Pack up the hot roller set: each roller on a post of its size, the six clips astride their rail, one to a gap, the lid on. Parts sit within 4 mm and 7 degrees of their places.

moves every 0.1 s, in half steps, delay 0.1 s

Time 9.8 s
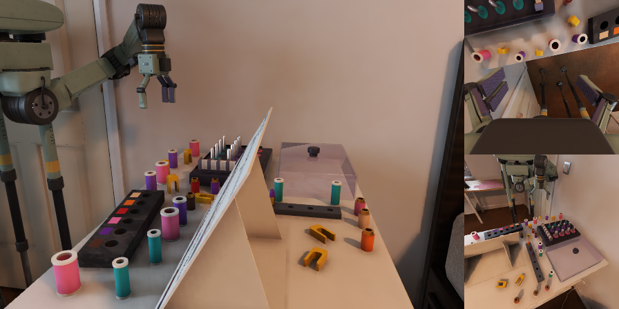C516 R442537507500600500463500407120e394508576

hold
B503498501
B510493505
B520486511
B530478516
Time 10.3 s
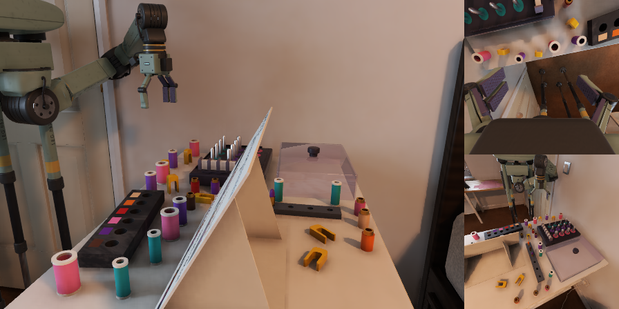C516 R444537506500600500463500407120e394508574

B538473520
B545469523
B549466526
B552464527
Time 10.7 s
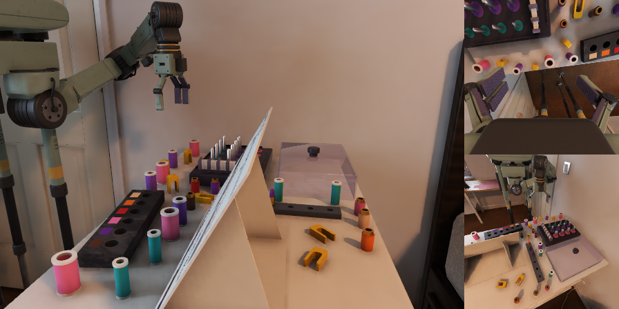C516 R457537497500600500469500405120e402508564

B552464527
B549466526
B545468524
B541471522
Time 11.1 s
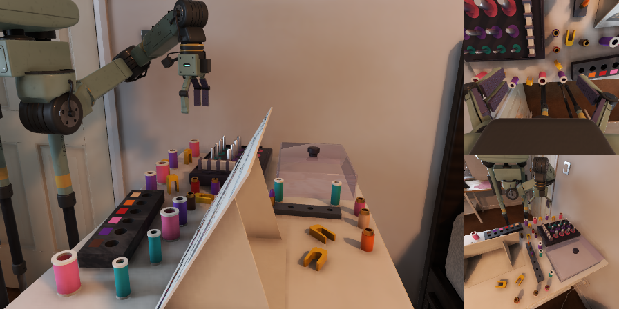C516 R472537488500600500476500403120e414508549

B533477517
B525483513
B515490508
hold
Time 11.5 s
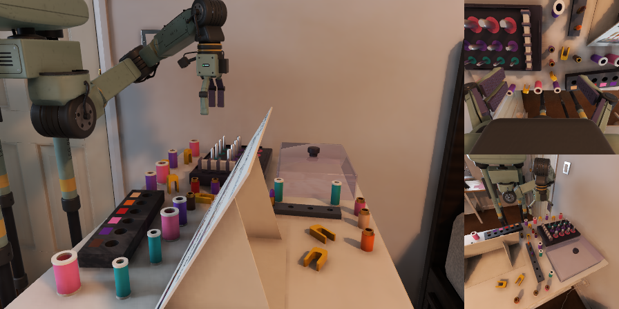C516 R484537482500600500482500402120e422508540

hold
hold
hold
hold
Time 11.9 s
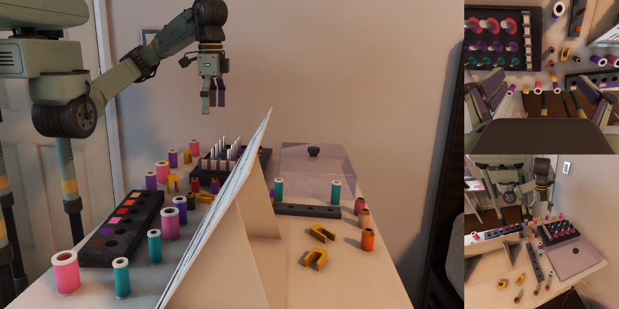C516 R485537482500600500482500402120e423508539

hold
R501502498500500500460
R509510493500500500460e498484495
R522522487500500500460e502472490
R538540478500498500460e524486488
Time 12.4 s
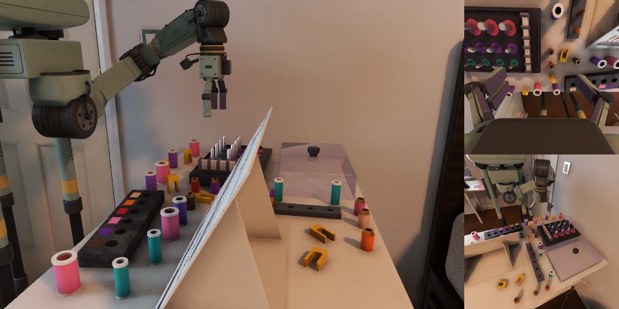C516 R486539481500600500482500402113e423507539

R555558468500496500460e551506485
R564568460500496500460e565520482
R568570457501498498460e569522477
R568570457499498497467e568524474
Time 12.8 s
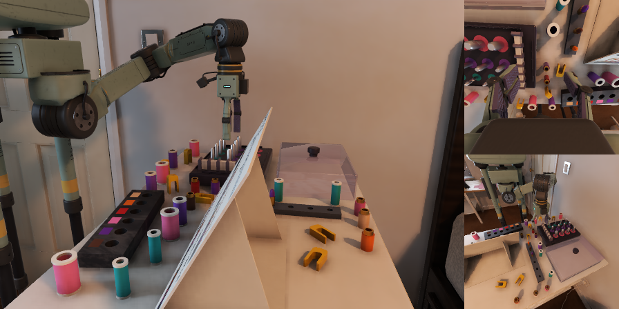C516 R499552473499600500485500401078e433506535

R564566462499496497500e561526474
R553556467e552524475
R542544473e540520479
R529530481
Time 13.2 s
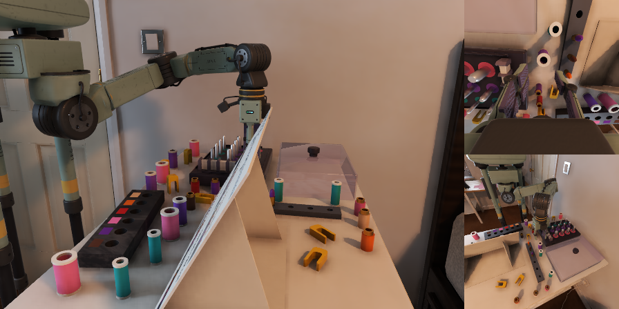C516 R512565466499600500487500401050e446512529

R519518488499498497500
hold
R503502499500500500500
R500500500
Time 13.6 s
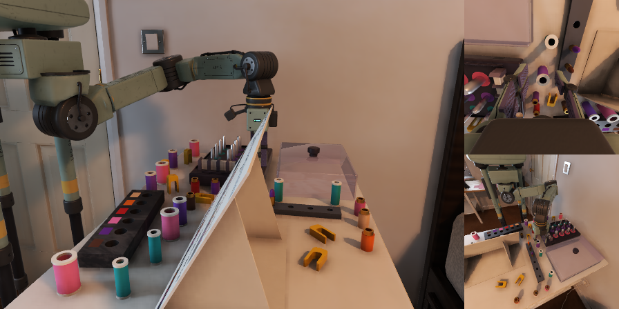C516 R515568463500600500487500401050e451514527

hold
hold
hold
R485500499500500500496
R469500497
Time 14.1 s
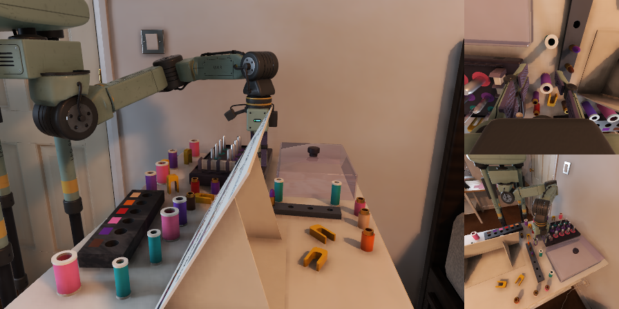C516 R515568463500600500487500401050e451514527

R455500494
R449502493e475494516
R459502495e478492513
R473500498
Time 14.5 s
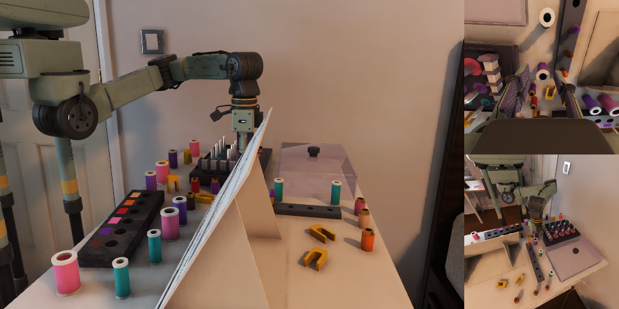C516 R506569462500600500487500401046e446513530

hold
hold
hold
hold
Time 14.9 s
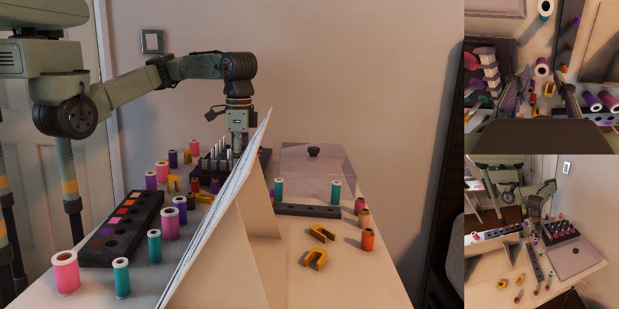C516 R503569462500600500487500401046e444513531

hold
R501512498
R501526498
R500538500
R500546500
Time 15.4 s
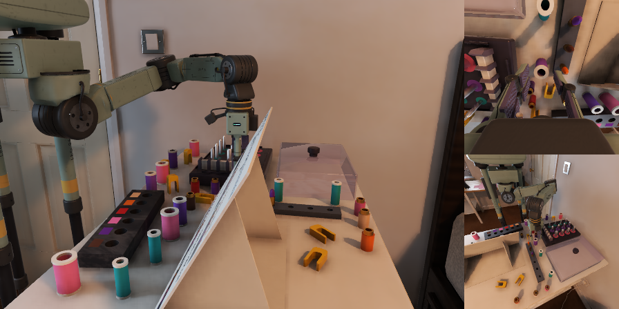C516 R503570462500600500487500401046e445514531

R500536500
R500520500500500500476
R500510500
hold
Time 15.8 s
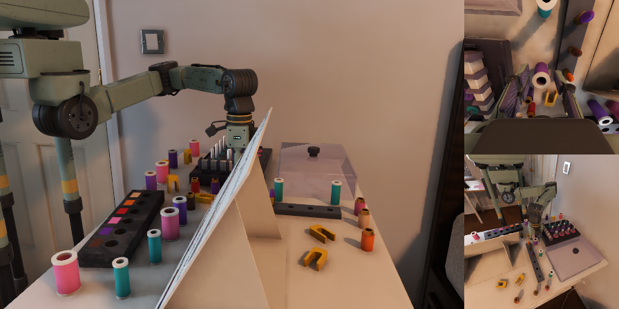C516 R503579462500600500487500401046e445519532

hold
hold
hold
hold
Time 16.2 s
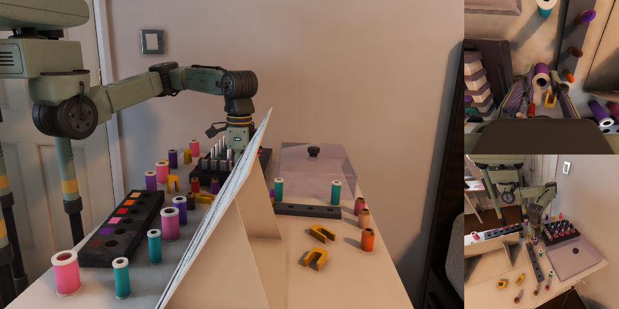C516 R503579462500600500487500401029e446519532

hold
R500486500500500500490e496486500
R499468502
R500440506500502500500
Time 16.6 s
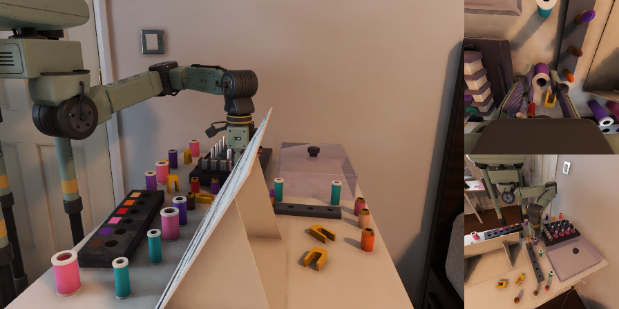C516 R503578462500600500487500401029e445518532

R501416513
R501408530e478460500
R500414549499502502500e467464507
R502432574499504502500e458480516
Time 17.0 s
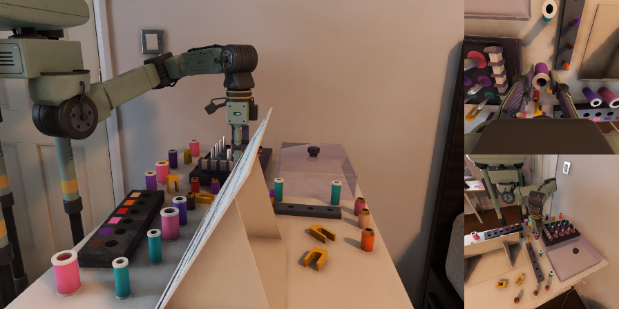C516 R503562465500600500486500401028e442511532

R502456591e455498522
R502480601502502501500e452508525
R504494607e452512525
R502500606502502501500e455514522
